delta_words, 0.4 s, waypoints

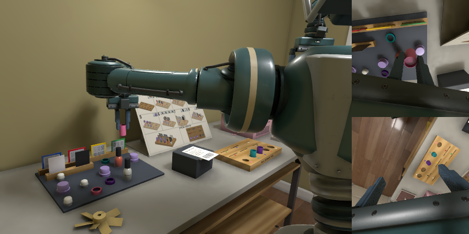R 464 35 855, 0 100 0, -100 0 9, 110. L -191 267 890, -1 100 1, 91 0 41, 24. Base. Camera 414, 1 24 97, 100 -5 0

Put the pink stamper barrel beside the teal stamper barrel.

R right 0 L right 132 up 2 near 27 cw 18 close 4 B500500500
